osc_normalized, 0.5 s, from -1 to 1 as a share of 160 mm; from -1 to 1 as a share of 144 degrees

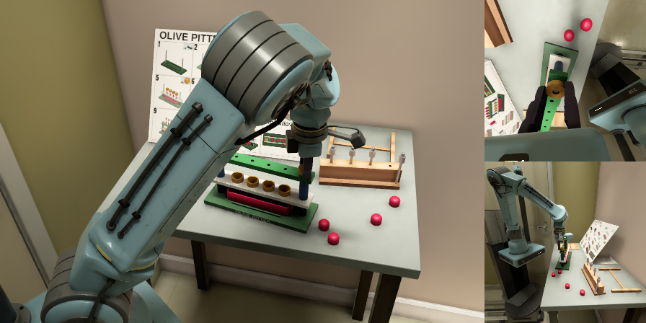R 527 5 148, 0 0 -100, -62 -79 0, 27. Base. Camera -27 -457 736, 50 60 -62, 75 -66 -3

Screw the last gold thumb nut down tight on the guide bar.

[-0.032, 0.064, -0.008, 0.000, -0.001, -0.303, 1.00, 0.000, 0.000, 0.000]
